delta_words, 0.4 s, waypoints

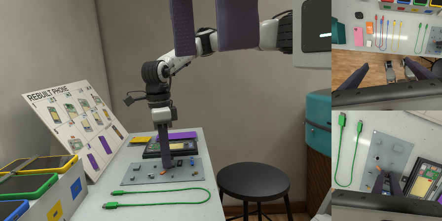R -30 290 652, 1 100 0, -9 0 100, 18. L 36 -13 227, 0 100 0, -16 0 99, 128. Camera 313, -2 21 98, 99 11 0

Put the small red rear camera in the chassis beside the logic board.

R left 1 down 6 tipaway 0 L right 0 tipaway 0
